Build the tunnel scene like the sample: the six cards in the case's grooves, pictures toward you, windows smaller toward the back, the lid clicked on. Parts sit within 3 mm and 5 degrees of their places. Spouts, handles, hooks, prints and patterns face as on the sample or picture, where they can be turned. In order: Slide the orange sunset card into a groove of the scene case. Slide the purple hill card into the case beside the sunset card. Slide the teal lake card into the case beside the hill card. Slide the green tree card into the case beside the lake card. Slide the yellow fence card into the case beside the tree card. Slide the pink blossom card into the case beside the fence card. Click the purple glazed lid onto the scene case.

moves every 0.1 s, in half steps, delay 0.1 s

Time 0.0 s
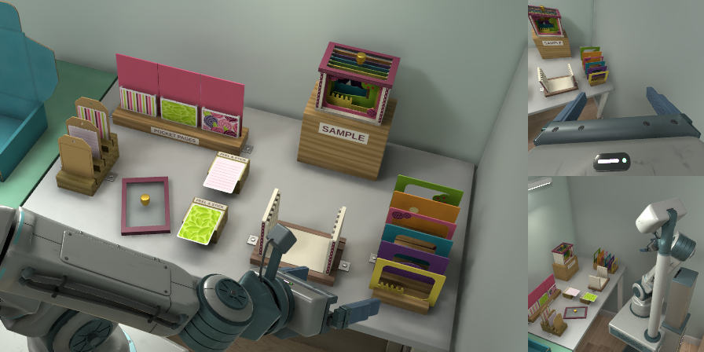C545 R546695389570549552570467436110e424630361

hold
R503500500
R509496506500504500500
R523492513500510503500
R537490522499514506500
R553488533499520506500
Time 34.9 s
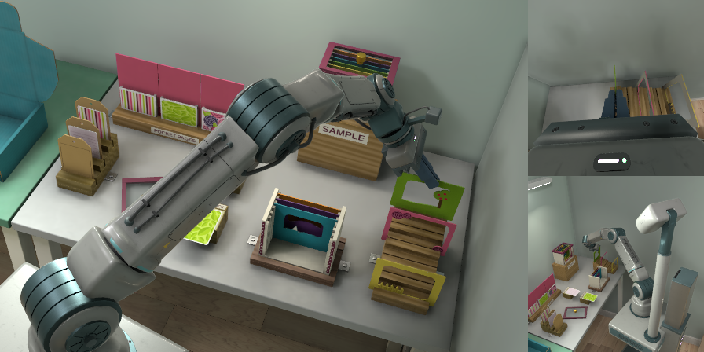C545 R608745491565574481470501404002e519665440

R473424508
R456414508
R437422500498500501500
R420442491
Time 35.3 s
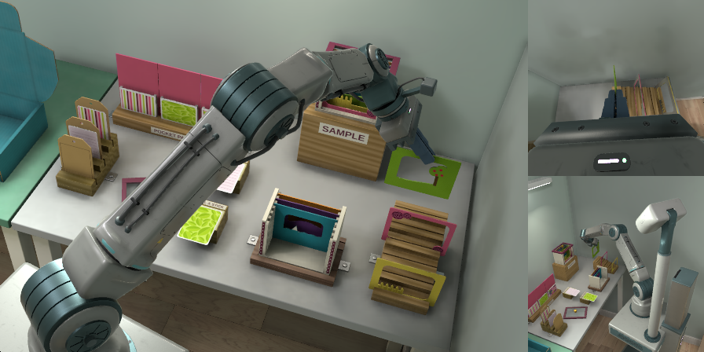C545 R601728492565574481471501404002e514657437

R407474478500500503500
R399500467501500504500
R394516460
R393520459501502504500
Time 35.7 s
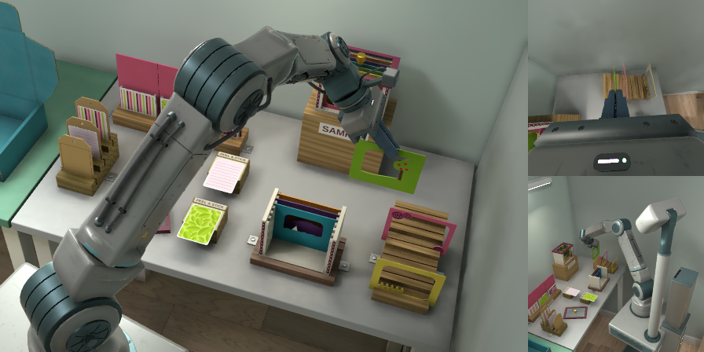C545 R580724487564575481471501404002e503643431

R392520461499502506500
R395520462499500506500
R406520466501500504500
R421520472
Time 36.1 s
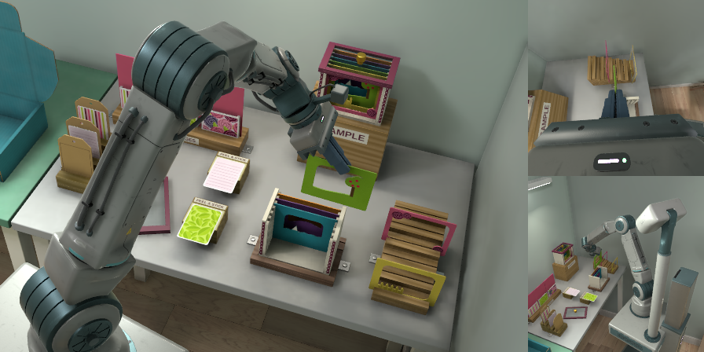C545 R558728478562576481471500404002e491634425

R445520487500502503500
R468520497
R486514501
hold
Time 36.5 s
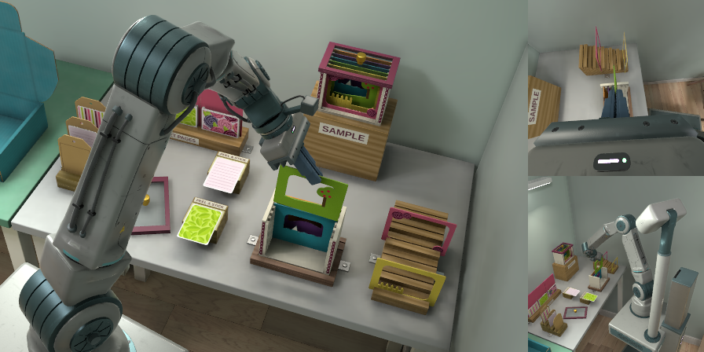C545 R547732476561577481470500405002e485631423

hold
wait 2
R500502500
R500508500498500501500
R500512500
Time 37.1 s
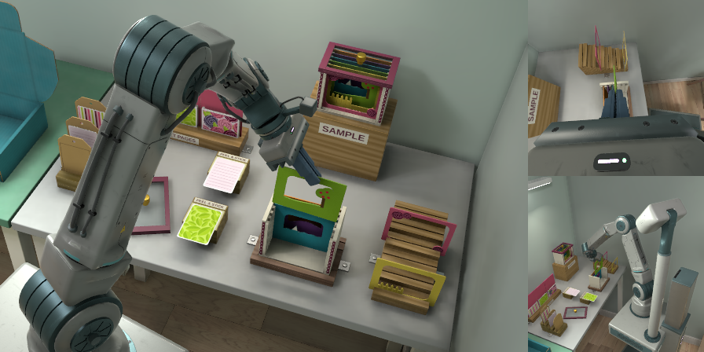C545 R547732476561577481470500405002e485631424

R503512500496500501500
R502508499497500500500
R500506500499500496500
R500508500
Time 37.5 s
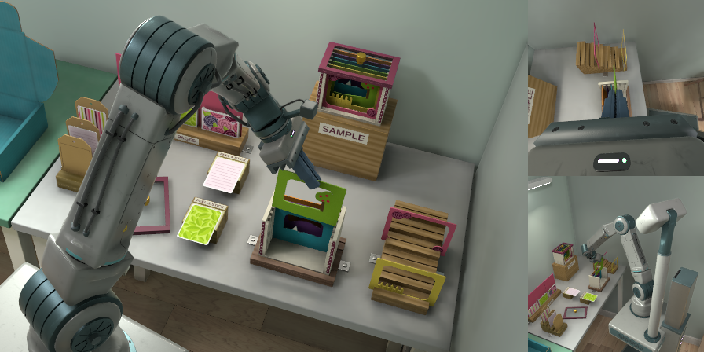C545 R547735476560577479470498405002e487632425

R500510500
R500512500
R500512500
R500510500
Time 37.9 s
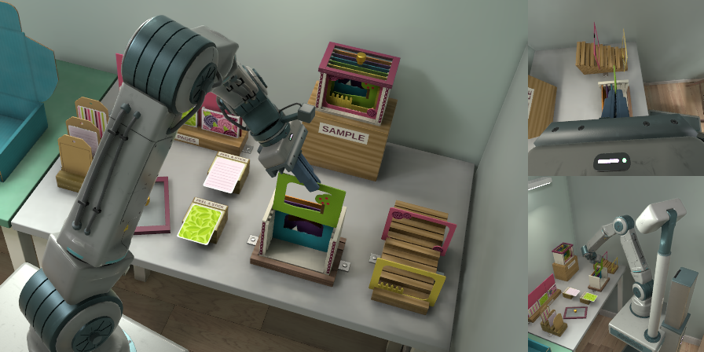C545 R547737476561576479470498405002e487633427

hold
hold
hold
R497510500499500498500
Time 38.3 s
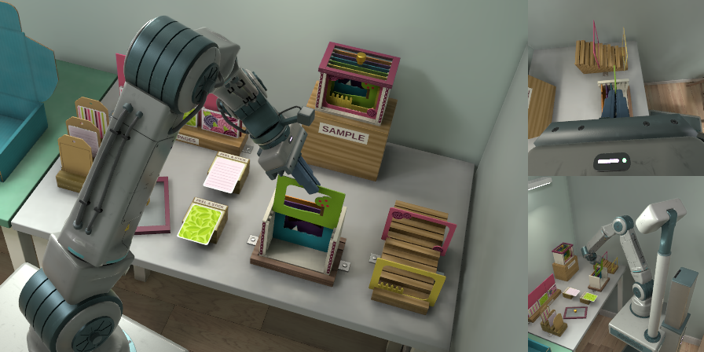C545 R547738476561576479470498405002e488634427

R496522501498500497500e514510512
R496538501499500496500
R498550501499500496500
R498562501
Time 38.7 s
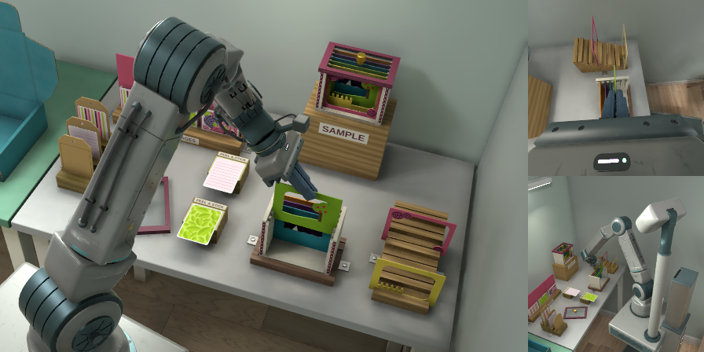C545 R547744476563574479470498405002e490636430

R498570501
R500562500
R500546500
R499532498
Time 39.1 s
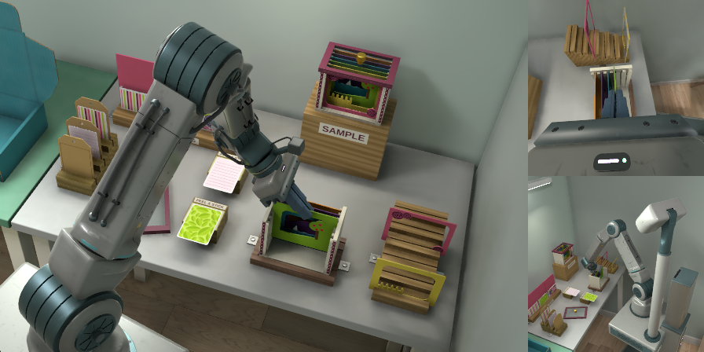C545 R547757476564574478470498405002e495642438

R499522498
R500510500
hold
R500500500
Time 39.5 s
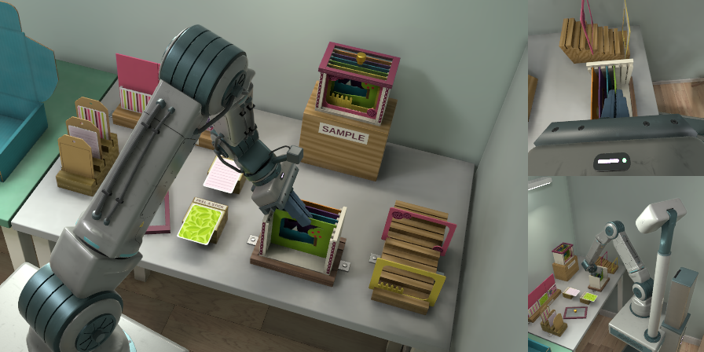C545 R546761476564574478470498405002e497645440

hold
R500500500500500500510
R500500500500500500506
R499500498
hold
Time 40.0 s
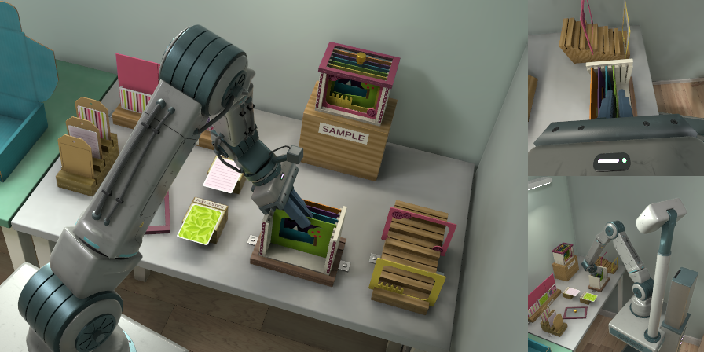C545 R546761476564574478470498405005e497645440

hold
hold
hold
R509488498
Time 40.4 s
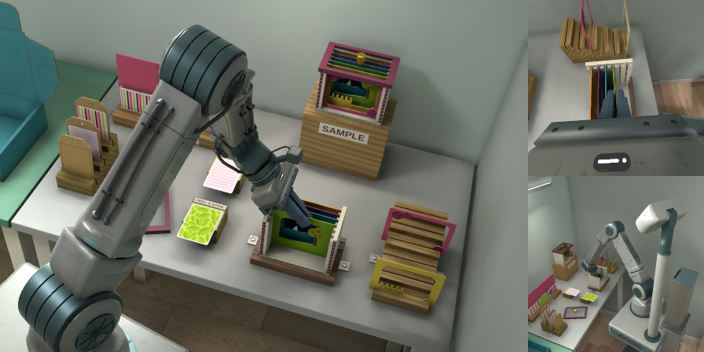C545 R546761476564574478470498405006e497645440

R516476495
R524466492
R533460487500500500507
R553462477
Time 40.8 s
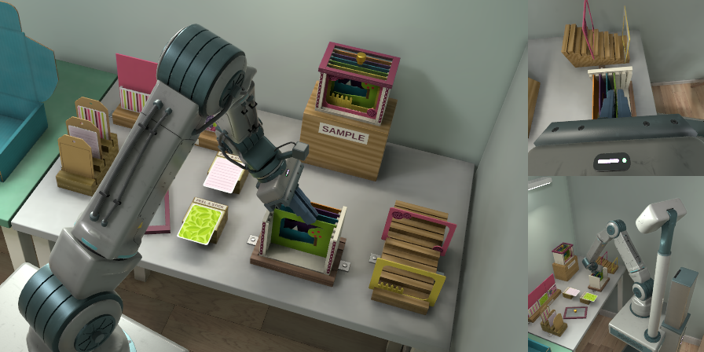C545 R549757475564574478470498405006e496643437

R573466464501500502500
R586484447505500504500
R587502436509500506500e532496450
R589512435509498506500
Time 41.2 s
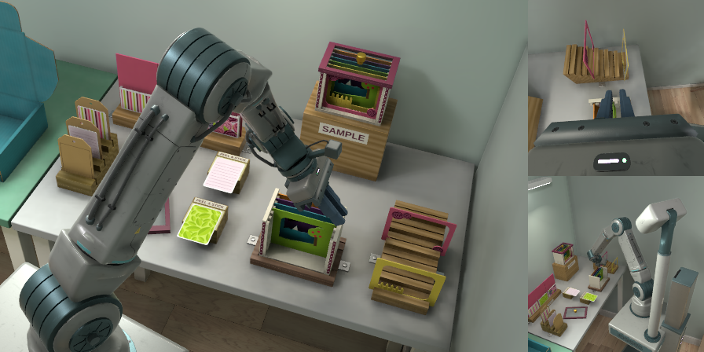C545 R564750468563575480470499405013e498640429

R592516440506498505500
R591516451505500504500
R582516462
R562512475
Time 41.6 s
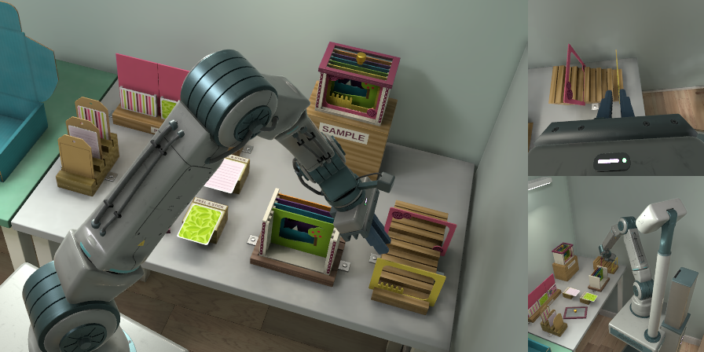C545 R583753455560578484470503405013e507642421

R539508488
R518502494
hold
hold
